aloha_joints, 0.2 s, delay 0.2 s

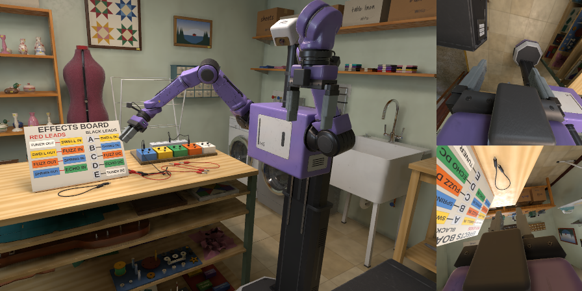R joints 141 5 -41 95 105 -56 90, 608 -483 1080, 73 14 -67, -18 98 0, 30. L joints 170 -20 -47 93 59 -116 -6, 386 394 1303, 0 0 -100, 0 -100 0, 94. Torso joints 774. Base. Camera 911 855 1413, -50 -82 -26, -86 51 3
[2.962, -0.346, -0.814, 1.623, 1.037, -2.016, -0.109, 1.00, 2.455, 0.093, -0.713, 1.657, 1.826, -0.984, 1.563, 0.32, 0.774, 0.000, 0.000, 0.000]

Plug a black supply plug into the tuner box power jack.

[2.959, -0.344, -0.814, 1.621, 1.037, -2.014, -0.109, 1.00, 2.453, 0.094, -0.712, 1.654, 1.827, -0.983, 1.563, 0.32, 0.774, -0.102, 0.000, -0.002]
